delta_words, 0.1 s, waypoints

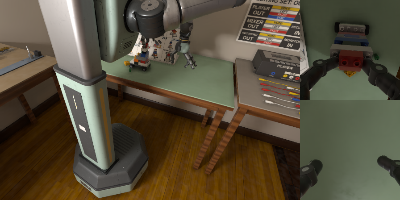R 226 484 1001, 0 100 0, 85 0 -53, 76, tips 0 -48 145, 23 103 129, 0 46 146, -23 103 129. L -2 384 1048, 1 100 2, -35 2 -94, 29, tips 0 25 144, 23 -88 140, 0 -22 147, -23 -84 143. Base. Camera 1299, 4 63 78, 100 -7 0

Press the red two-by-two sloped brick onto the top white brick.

R near 1 cw 1 open 1t500500500i500501500m500501500r500500500 L right 0 tipaway 0 close 2t500499499i500499499m500500499r500495496 B500500500
